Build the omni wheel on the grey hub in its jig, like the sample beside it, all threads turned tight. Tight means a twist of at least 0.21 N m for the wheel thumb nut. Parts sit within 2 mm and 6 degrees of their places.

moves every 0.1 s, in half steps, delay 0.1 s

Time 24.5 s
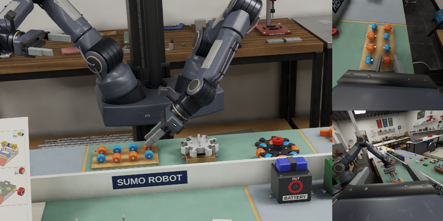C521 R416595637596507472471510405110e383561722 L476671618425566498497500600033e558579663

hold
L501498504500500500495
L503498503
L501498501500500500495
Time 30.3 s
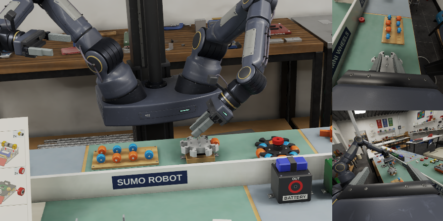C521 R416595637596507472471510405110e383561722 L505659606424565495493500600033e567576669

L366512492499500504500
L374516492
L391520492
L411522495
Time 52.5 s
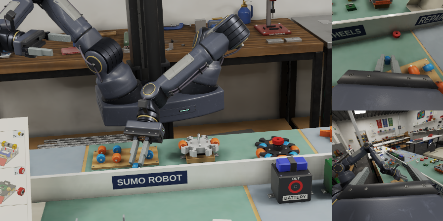C521 R416595637596507472471510405110e383561722 L469673587475562425405500532015e547595652

L501498501500500500495
hold
L500498503500500500495
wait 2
L501490501
L507478504500496500500
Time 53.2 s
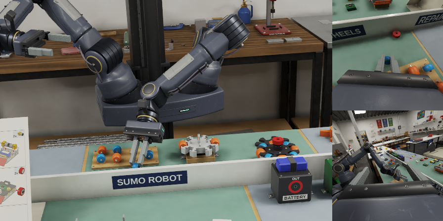C521 R416595637596507472471510405110e383561722 L469673587475562425405500532015e546595652

L524460516500480500500
L548448531501460501500
L580438550503434500500
L604434566506414500500
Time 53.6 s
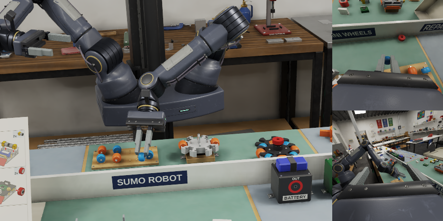C521 R416595637596507472471510405110e383561722 L476665591489562423401499514015e546589654

L617440579506402500500
L615458583506402500500
L605484579506408500500
L591506570504418501500
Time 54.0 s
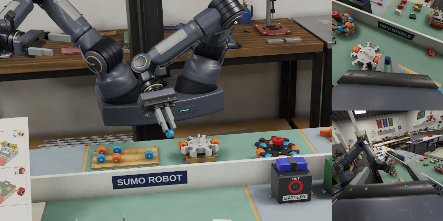C521 R416595637596507472471510405110e383561722 L501655608542566438418499443015e543578660

L558524547503446500500
L530532524503474500500
L510526510
L504516504
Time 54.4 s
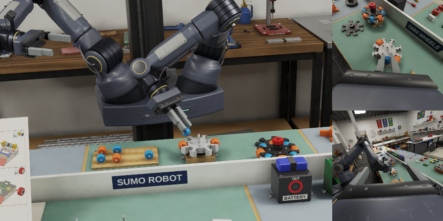C521 R416595637596507472471510405110e383561722 L508660614556567451434500425015e541581658

L501506501
L501502501
hold
hold
L500502503
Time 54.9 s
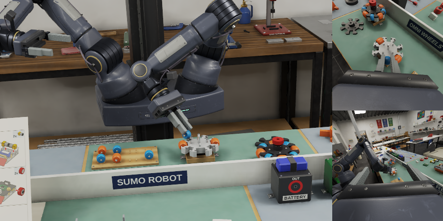C521 R416595637596507472471510405110e383561722 L508661614556567451434500425015e541581658

L500504503
L500506503
L500504503
hold
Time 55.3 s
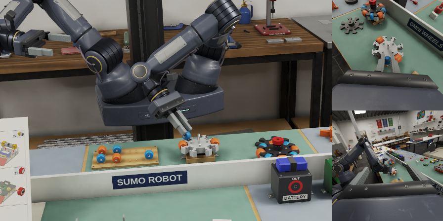C521 R416595637596507472471510405110e383561722 L508662614556567451434500425015e541582657

L500500503
L501504501
L501508501
L503510503
L501510504
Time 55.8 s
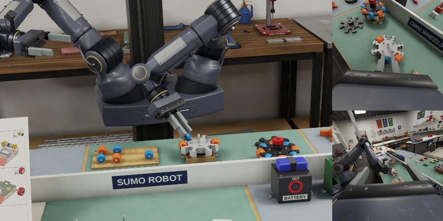C521 R416595637596507472471510405110e383561722 L508664614556567451434500425015e540583657

L501510501
L501506501
hold
hold
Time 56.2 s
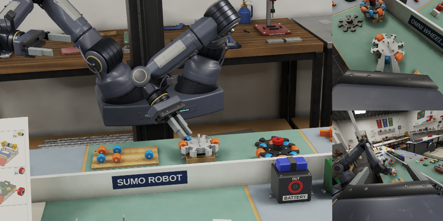C521 R416595637596507472471510405110e383561722 L508666614556567451434500425015e540584656

L501500501497500500510
L501500501497500500505
L501500504500500500500
L501498504
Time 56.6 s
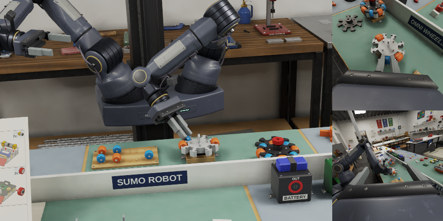C521 R416595637596507472471510405110e383561722 L508666614556567451434500425024e540584656

hold
L501498501
hold
L501490501
L501476501500502500500e508492506
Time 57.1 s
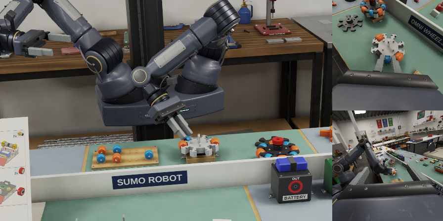C521 R416595637596507472471510405110e383561722 L508666614556567451434500425020e540584656

L484470496500518500500e511486509
L461472486499540499503
L437480478497564500500
L420488475497582500500
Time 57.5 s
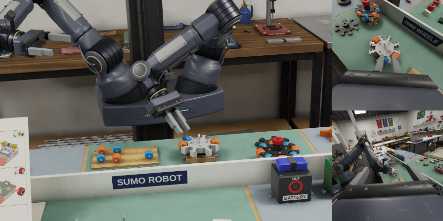C521 R416595637596507472471510405110e383561722 L505661613549567444425500434020e541581658

L414494475497590500500
L408496475496594499500
L407500479497592500500
L405502481497592500500
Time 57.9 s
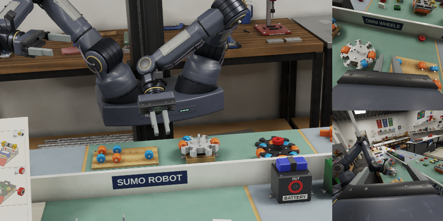C521 R416595637596507472471510405110e383561722 L484660607502565424400501497023e549579660

L405504484497594503500
L407506488497592503500
L421506491497580503500
L436506495497568503500e490504496
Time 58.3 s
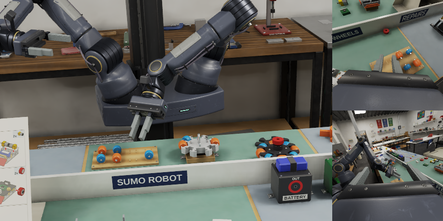C521 R416595637596507472471510405110e383561722 L467661603461564434414500552023e554581660

L446508497500558503500e459482501
L446508497500554503500e409458511
L439504495497560506500
L436510498499570504500
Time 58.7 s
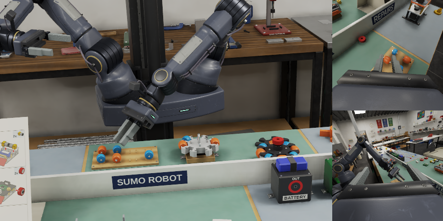C521 R416595637596507472471510405110e383561722 L455663602435563456444500583023e545578660

L448518501500558500500
L463524503500536500500
L477518503500516500500
L491510503
